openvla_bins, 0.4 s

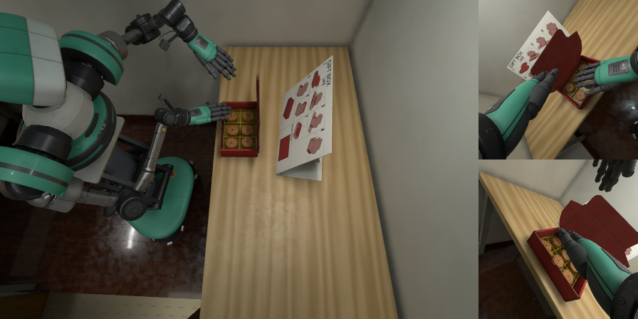R -131 -156 1020, 22 30 93, 85 -53 -2, 30, tips 56 104 74, 27 144 97, 4 153 102, -17 145 97, -40 122 85. L -122 -335 920, -4 32 95, -92 -38 9, 29, tips 55 -104 75, 27 -143 97, 4 -153 102, -18 -145 98, -40 -123 85. Base. Camera 1758, -3 -40 -92

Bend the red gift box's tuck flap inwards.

128 128 128 128 128 128 79 128 128 128 128 128 128 128 128 128 128 128 128 128 128 128 161 149 107 129 124 126 77 128 128 128 128 128 128 128 128 128 128 128 128 128 128 128 128 128 128
